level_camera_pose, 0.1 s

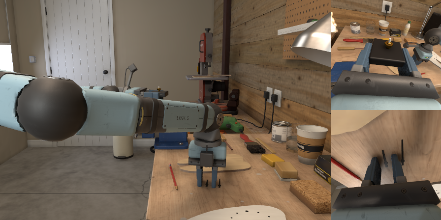R 108 329 703, 0 100 0, 98 0 -20, 25. L -27 139 963, 98 0 -20, -20 0 -98, 55. Camera 341, 0 19 98, 100 1 0
R527582426500600500598500480025 L493535491598500480480500402055

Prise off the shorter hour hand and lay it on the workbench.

R527577426500600500596500472025 L493535491598500480480500402045
